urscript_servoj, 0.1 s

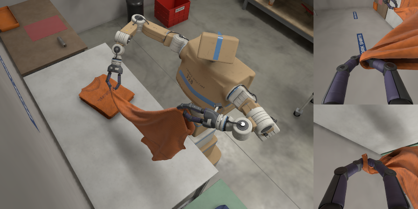R joints 112 67 -101 104 -51 11 4, 505 -311 361, 54 46 -70, -65 76 0, 0, tips 0 -7 147, 0 9 148. L joints 133 45 -74 55 -70 49 77, 470 237 758, 42 -89 -18, -5 18 -98, 0, tips 0 4 145, 0 -7 148. Torso joints 586. Base. Camera 888 606 1558, -36 -45 -82, -80 60 3
servoj([1.9570, 1.1689, -1.7574, 1.8149, -0.8864, 0.1862, 0.0659]) # right
rq_move(255) # right
set_thumb([0.000, -0.007, 0.147]) # right
set_index([0.000, 0.009, 0.148]) # right
servoj([2.3206, 0.7837, -1.2897, 0.9630, -1.2157, 0.8602, 1.3475]) # left
rq_move(255) # left
set_thumb([0.000, 0.004, 0.145]) # left
set_index([0.000, -0.007, 0.148]) # left
set_torso([0.586])
set_base([0.000, 0.000, 0.0000])

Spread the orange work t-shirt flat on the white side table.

servoj([1.9044, 1.1273, -1.8168, 1.8687, -0.8126, 0.1012, 0.1114]) # right
set_thumb([0.000, 0.028, 0.122]) # right
set_index([0.000, -0.039, 0.109]) # right
servoj([2.3550, 0.7330, -1.2985, 0.9183, -1.2037, 0.8547, 1.4022]) # left
set_thumb([0.000, -0.027, 0.123]) # left
set_index([0.000, 0.040, 0.108]) # left
